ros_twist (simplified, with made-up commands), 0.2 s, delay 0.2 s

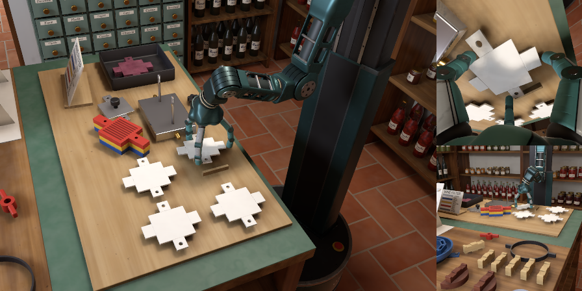R 418 -114 34, 6 11 -99, -2 99 11, 126, tips 0 -72 152, 61 35 152, -61 35 153. Base. Camera 1082 557 856, -55 -52 -65, -72 69 6

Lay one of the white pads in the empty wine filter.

twist: {linear: {x: 0.014, y: 0.050, z: 0.005}, angular: {x: -0.01, y: 0.00, z: 0.16}}
gripper: {position: 0.126}
thumb: {thumb_x: 0.000, thumb_y: 0.000, thumb_z: 0.000}
index: {index_x: 0.000, index_y: 0.000, index_z: 0.000}
middle: {middle_x: 0.000, middle_y: 0.000, middle_z: 0.000}
cmd_vel: {linear: {x: 0.000, y: 0.000}, angular: {z: 0.00}}
